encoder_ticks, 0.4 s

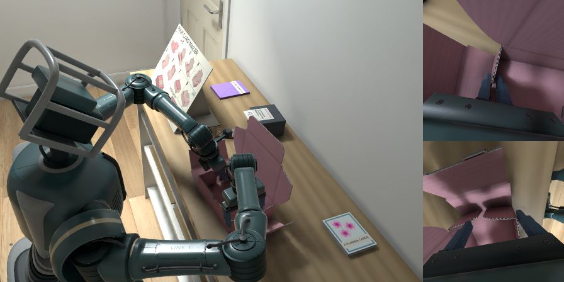R joints 101 33 -100 101 -87 81 -25, 479 -114 68, 12 1 -99, -99 -3 -12, 96. L joints 92 32 -97 106 -115 78 -101, 513 97 39, 43 1 -90, 2 -100 0, 13. Torso joints 333. Base. Camera 19 -806 989, 35 70 -62, 91 -42 4
3203,2426,910,3192,1056,2973,1767,96,3096,2411,949,3253,743,2940,900,13,333,0,0,2048

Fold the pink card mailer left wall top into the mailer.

3194,2421,907,3179,1063,2973,1756,97,3151,2433,1043,3190,980,3020,783,14,333,0,0,2048
